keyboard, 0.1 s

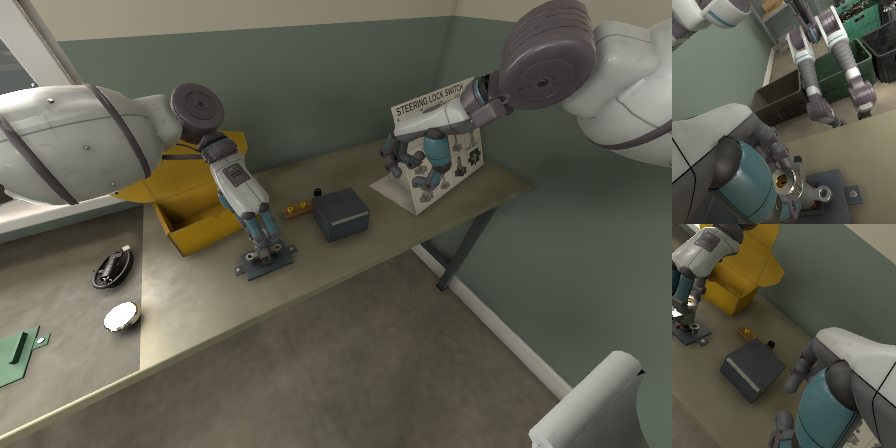R 144 282 402, 0 100 0, -66 0 75, 13, tips 24 35 133, 26 82 135, 9 54 92. L -172 390 355, 4 100 2, -75 2 66, 29, tips 22 -33 153, 33 -83 155, 9 -82 154. Base. Camera 484, 0 71 70, 100 0 0

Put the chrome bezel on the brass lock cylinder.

L> d1 w1 e8 x15
